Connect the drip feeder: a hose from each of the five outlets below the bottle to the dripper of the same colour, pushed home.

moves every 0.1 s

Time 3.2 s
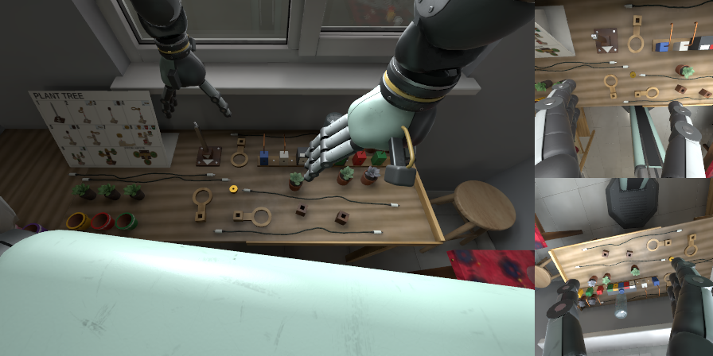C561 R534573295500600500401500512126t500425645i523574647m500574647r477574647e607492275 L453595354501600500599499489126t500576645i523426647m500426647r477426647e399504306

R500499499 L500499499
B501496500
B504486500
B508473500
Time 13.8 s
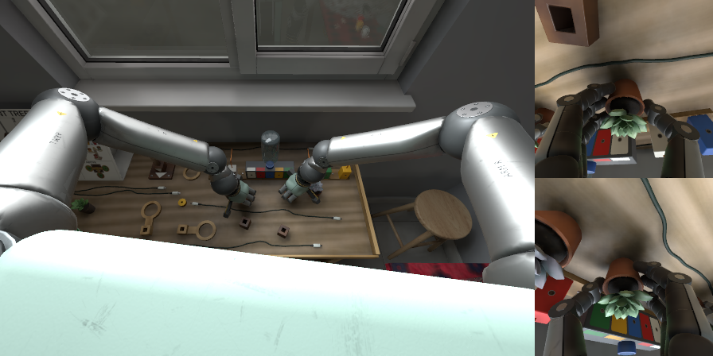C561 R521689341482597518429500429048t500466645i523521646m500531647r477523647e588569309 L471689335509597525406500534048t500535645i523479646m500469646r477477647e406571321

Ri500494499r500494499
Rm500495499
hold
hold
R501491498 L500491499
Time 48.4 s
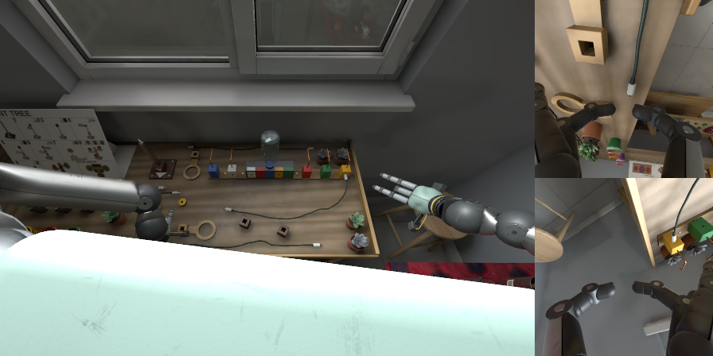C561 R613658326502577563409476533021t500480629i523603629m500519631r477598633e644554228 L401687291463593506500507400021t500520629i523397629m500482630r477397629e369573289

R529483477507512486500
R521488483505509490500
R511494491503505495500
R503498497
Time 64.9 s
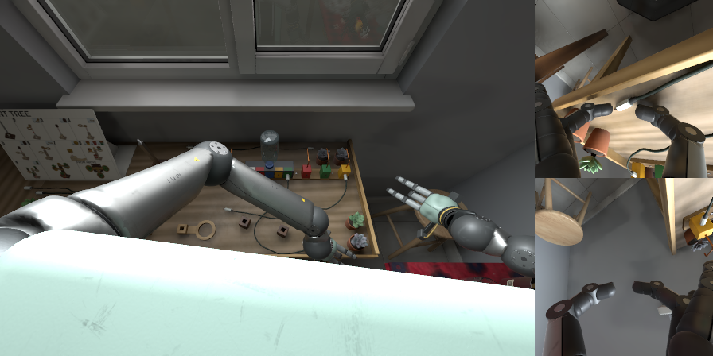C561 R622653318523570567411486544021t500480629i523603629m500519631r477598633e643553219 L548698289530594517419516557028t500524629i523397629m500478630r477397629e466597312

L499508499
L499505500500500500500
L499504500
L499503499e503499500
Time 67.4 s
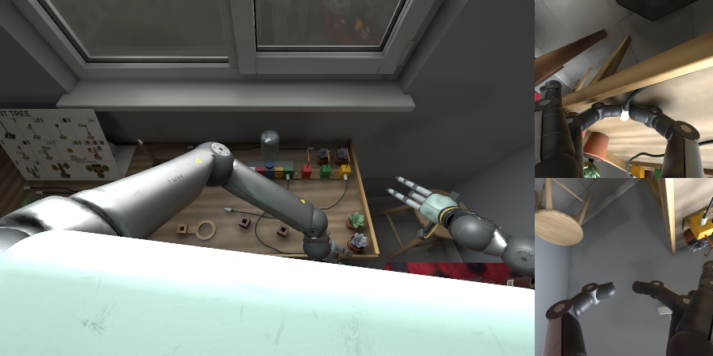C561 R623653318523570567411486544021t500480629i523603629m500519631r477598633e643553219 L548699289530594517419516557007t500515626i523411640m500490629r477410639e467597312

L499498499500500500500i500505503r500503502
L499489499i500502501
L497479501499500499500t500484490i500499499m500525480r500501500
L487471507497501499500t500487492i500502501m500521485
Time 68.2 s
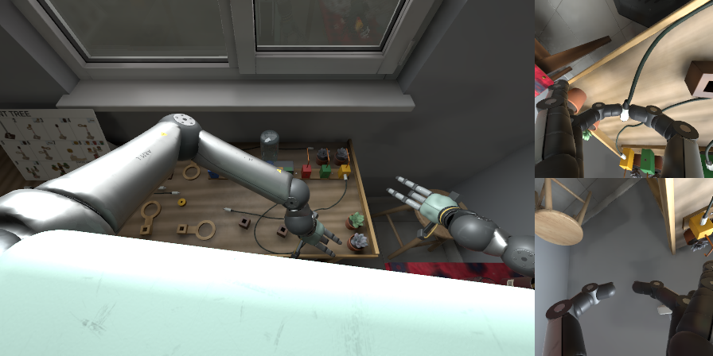C561 R622653318523570567411486544021t500480629i523603629m500519631r477598633e643553219 L537683296533594508422523558006t500515628i523418644m500491630r477418644e447586323

L459475524490504498500t500486491i500499499m500522483r500499499
L459474525491504499500t500485490i500499499m500525481r500499499
L460474526491503499500t500483488i500503501m500527478r500501500
L466471527491502498500i500503501r500502501e458472501
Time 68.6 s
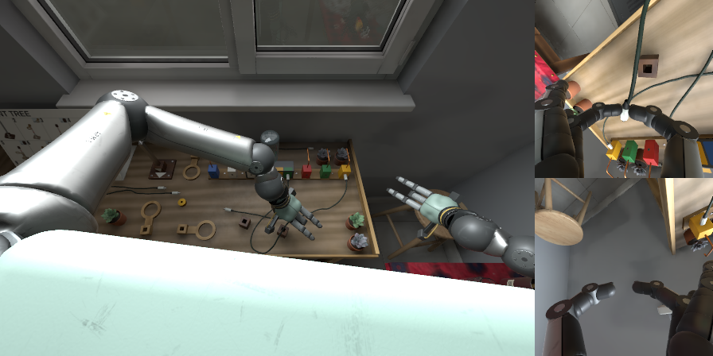C561 R623653318523570567411486544021t500480629i523603629m500519631r477598633e643553219 L517670307536593491426534558006t500515628i523418643m500491630r477418643e424575326

L473467529491501497500t500480487i500503501m500529477r500503501e465473499
L488463531493497496500i500502501r500503501e476476499
L502461530495494496500e489479501
L517463526497491496500t500482487i500502501m500528477r500503501e502484504
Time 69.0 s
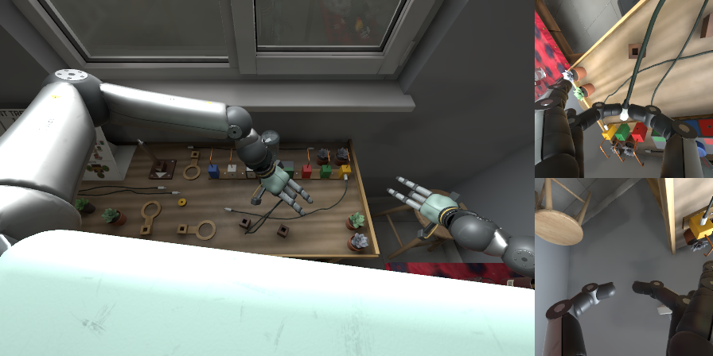C561 R623653318523570567411486544021t500480629i523603629m500519631r477598633e643553219 L511656319541590483427543552006t500514629i523421645m500490631r477421645e413564326

L529465523499489496500t500485490i500504501m500524482r500504502
L536467519501488496500t500489492i500505502m500519487r500506502
L538470516502488496500t500491494i500503501m500516490r500503501
L540472516502487496500i500499500r500501500
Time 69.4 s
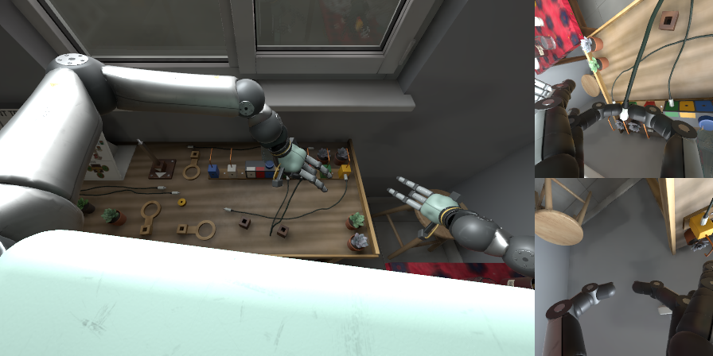C561 R623653318523570567411486544021t500480629i523603629m500519631r477598633e643553219 L527640330549587491421549538006t500514629i523426646m500490632r477426646e419560328

L541474517503486496500r500497499
L543483516503485496500e534495506
L543495515503484496500i500498499e536501504
L538515513503484497500t500488492m500519487r500498499e535516500
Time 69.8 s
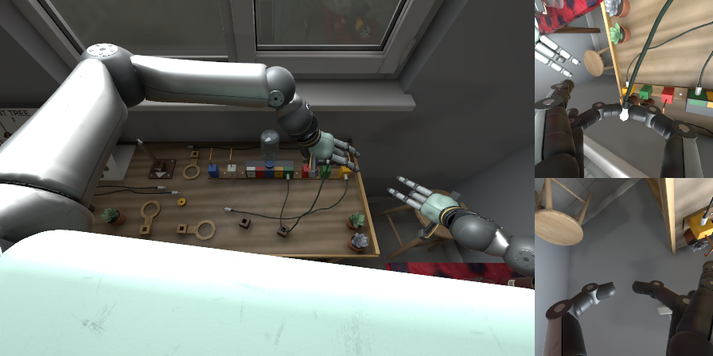C561 R623652318523570567411486544021t500480629i523603629m500519631r477598633e643553218 L546632338554584506417552522006t500514629i523424646m500491632r477424646e434558331

L528533509503486498500t500487491m500521485e529527496
L517546503503490498500t500485489m500524482e522533493
L508551500502492498500t500483488m500526479e514533492
L503554498502493499500t500481486m500529476
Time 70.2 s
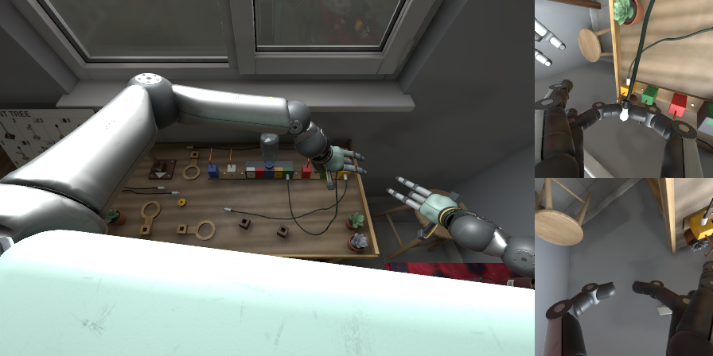C561 R622653318522571567411486544021t500480629i523603629m500519631r477598633e643553219 L555651341554582518416553509006t500514629i523423645m500490631r477422645e443571328

L503553498502494500500t500481485m500530475
L503554497502495500500
L503553498501495499500e514530486
L502550502501495499500e516525486
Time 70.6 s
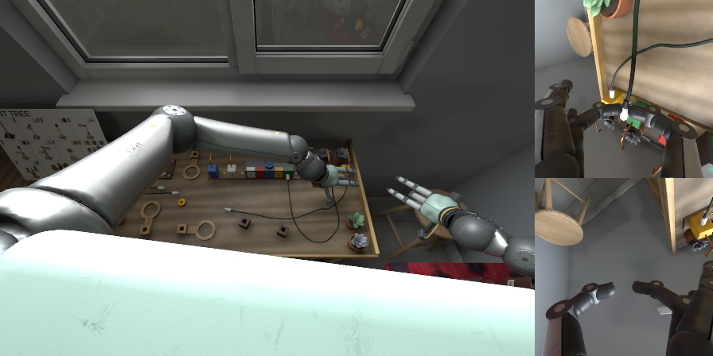C561 R623653318523570567411486544021t500480629i523603629m500519631r477598633e643553219 L557674341552582524415553503006t500514629i523423645m500491632r477422645e449585323

L502545507501496500500
L500533513501497500500
L499519515
L499508510
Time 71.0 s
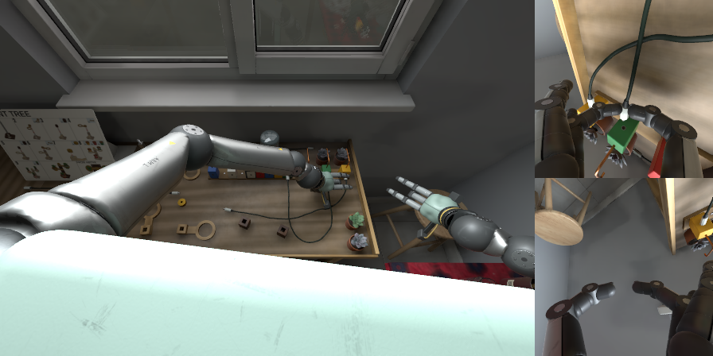C561 R622653318523570567411486544021t500480629i523603629m500519631r477598633e643553219 L558689346551582527415553500006t500514629i523423645m500491632r477422645e455592318

L498502503t500483487i500501501m500526479r500502501
Lt500487490i500505502m500521484r500505502
Lt500490493m500516489
Li500502500m500516490r500502501
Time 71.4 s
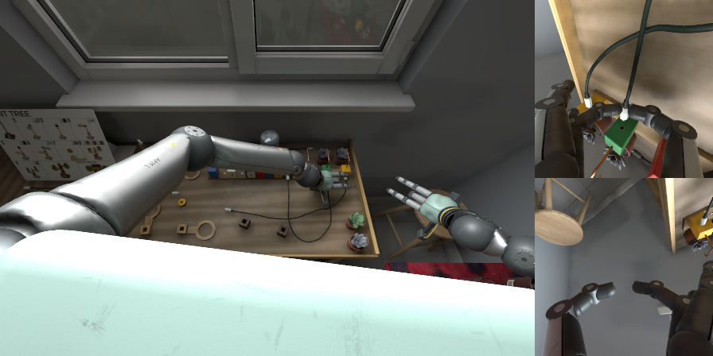C561 R622653318523570567411486544021t500480629i523603629m500519631r477598633e643553219 L558689347551582527415553500006t500514629i523426647m500491632r477426646e455592318

Li500498499r500498500
hold
hold
Li500498499r500499499
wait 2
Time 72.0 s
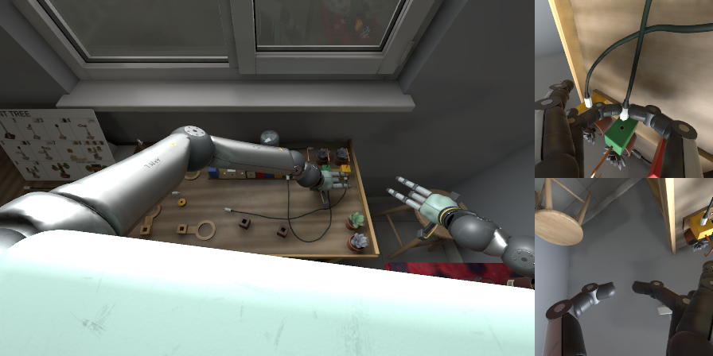C561 R623653318523570567411486544021t500480629i523603629m500519631r477598633e643553219 L558689347551582527415553500006t500514629i523423645m500491632r477424646e455592318

L496499498500500504500
L492500496499500508500
L490502494499500512500m500517489r500499500
L488504493499500515500m500516490
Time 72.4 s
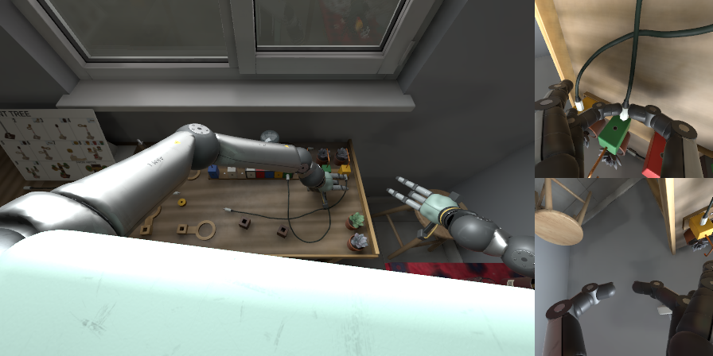C561 R623653318523570567411486544021t500480629i523603629m500519631r477598633e643553219 L554691345540588526409541499006t500514629i523423645m500491632r477422645e458591318

L487505493498500517500t500489493m500517489
L486507494498500518500t500487491m500520486
L487509495498500516500t500486490m500523483
L488511496498499514500t500484488m500525480
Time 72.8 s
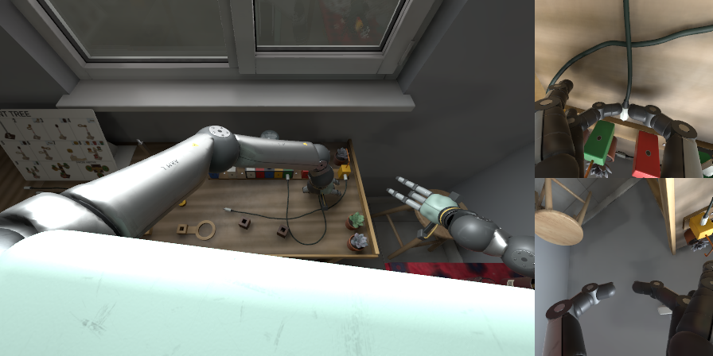C561 R622653318523570567411486544021t500480629i523603629m500519631r477598633e642553219 L548695343518596523402518498006t500514629i523423645m500491632r477422645e469589315

L491510497498499511500m500525481r500501500
L494507497499500508500t500488492m500519487
L496503498t500496497m500507496r500500499
Lt500501500m500500501r500499500
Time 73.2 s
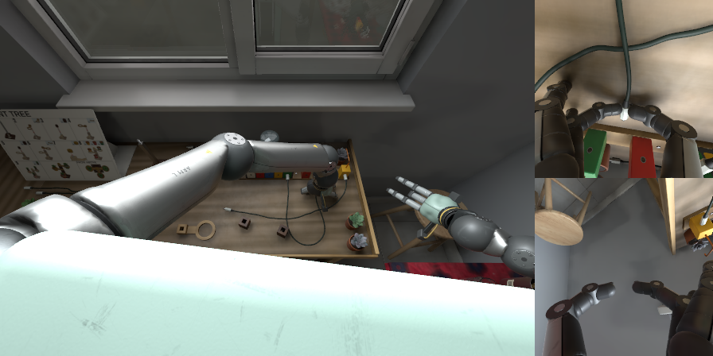C561 R622653318522570567411486544021t500480629i523603629m500519631r477598633e642553219 L546697343509597521400509497006t500514629i523421644m500491632r477423645e477590311

Lm500499500
L498500499500500501500t500501500
Lt500502500m500499499
L499500499t500504500i500501500m500496499r500499499
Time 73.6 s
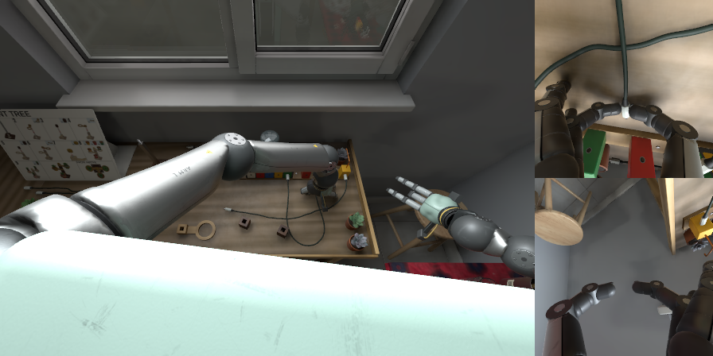C561 R622653318522570567411486544021t500480629i523603629m500519631r477598633e643553219 L546697343508597521400509497009t500516629i523421644m500489632r477422645e478590311

Lt500506500i500495497m500492499r500491495
Lt500506500i500487494m500492499r500486492
Lt500503500i500478487r500486492
Lt500501500i500481487r500487491
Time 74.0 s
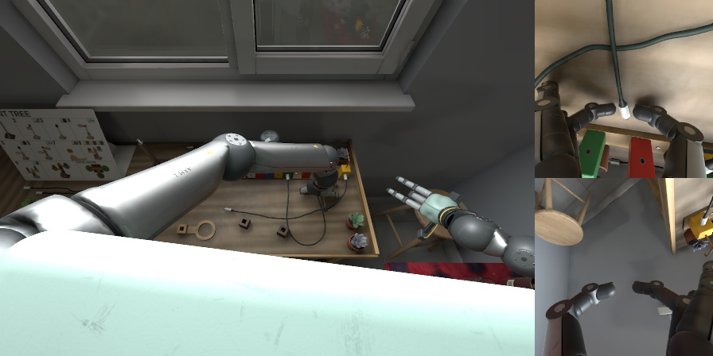C561 R622653318523570567411486544021t500480629i523603629m500519631r477598633e643553219 L546697343508597521400509497021t500521629i523408638m500482631r477411639e478590311

Li500491493m500499500r500488491
Lt500499500i500496496
Li500497497r500494495
hold
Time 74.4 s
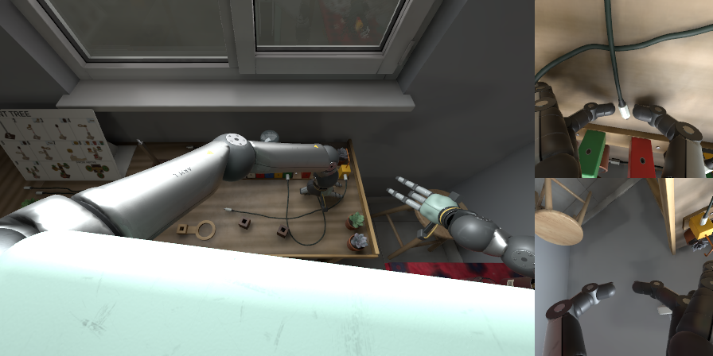C561 R622653318523570567411486544021t500480629i523603629m500519631r477598633e643553219 L546697343508597521400508497021t500520629i523401632m500481631r477399630e478590311

Li500497498
Lr500499499
L499499499500499500500i500497497
L499500501503497502500
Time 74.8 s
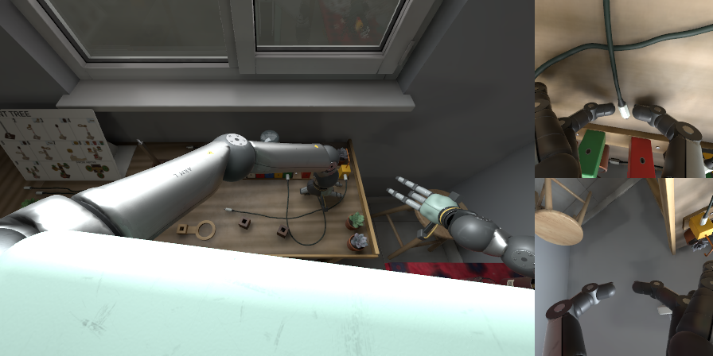C561 R622653318523570567411486544021t500480629i523603629m500519631r477598633e643553219 L546697343507597522400508496021t500520629i523398630m500481631r477398629e478590311

L499502503506496504500
L500504502505497503500
L499504501503498502500
hold
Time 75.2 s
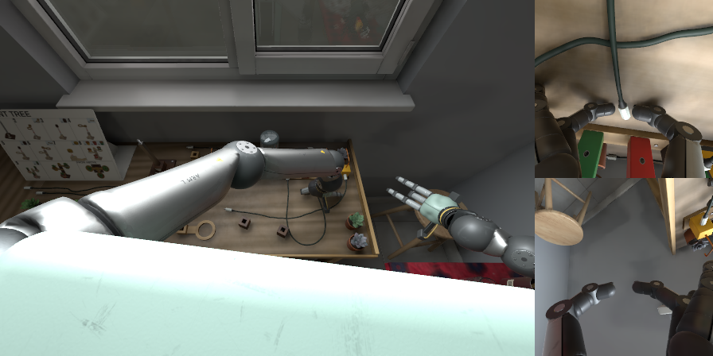C561 R622653318522570567411486544021t500480629i523603629m500519631r477598633e642553219 L546699344501596528400504492021t500520628i523397629m500481631r477398629e483591307

L498501500
hold
Lt500501502
hold
L499502500
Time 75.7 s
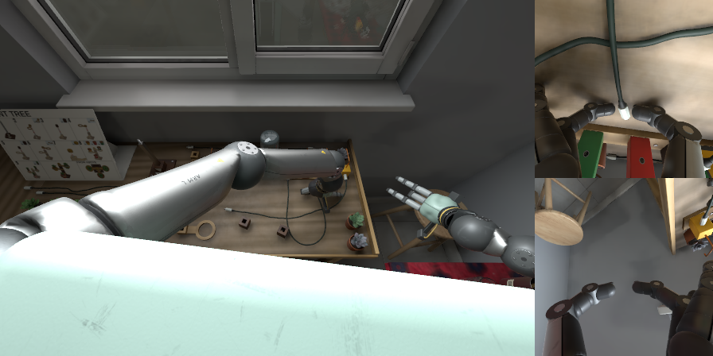C561 R622653318523570567411486544021t500480629i523603629m500519631r477598633e643553219 L546699345501596528400503492020t500519628i523397629m500481631r477398629e484591307

L499503500t500500502m500502500
Lt500496501m500505500
L499504499
Lm500505500
